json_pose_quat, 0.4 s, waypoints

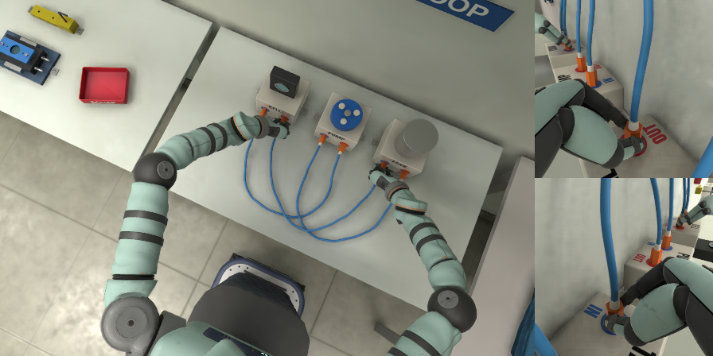R 661 -171 50, 74 -10 -67, 1 99 -14, 2, tips 14 30 103, 13 52 106, 6 37 53. L 667 166 50, 71 8 -70, 3 99 13, 2, tips 14 -30 103, 14 -51 106, 6 -38 52. Base. Camera 288 47 1214, 17 7 -98, 41 -91 0
{"right": {"position": [0.661, -0.171, 0.050], "rotation": [0.401, -0.024, 0.914, -0.065], "gripper": 0.002, "thumb": [0.014, 0.030, 0.103], "index": [0.013, 0.052, 0.106], "middle": [0.006, 0.037, 0.053]}, "left": {"position": [0.667, 0.166, 0.050], "rotation": [0.382, 0.038, 0.922, 0.057], "gripper": 0.002, "thumb": [0.014, -0.030, 0.103], "index": [0.014, -0.051, 0.106], "middle": [0.006, -0.038, 0.052]}, "base": [0.000, 0.000, 0.000]}

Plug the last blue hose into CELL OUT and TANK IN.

{"right": {"position": [0.672, -0.176, 0.048], "rotation": [0.401, -0.022, 0.913, -0.068], "gripper": 0.000, "thumb": [0.017, 0.057, 0.089], "index": [0.019, 0.021, 0.090], "middle": [0.006, 0.038, 0.053]}, "left": {"position": [0.678, 0.169, 0.048], "rotation": [0.383, 0.036, 0.921, 0.060], "gripper": 0.000, "thumb": [0.017, -0.057, 0.090], "index": [0.020, -0.020, 0.089]}}
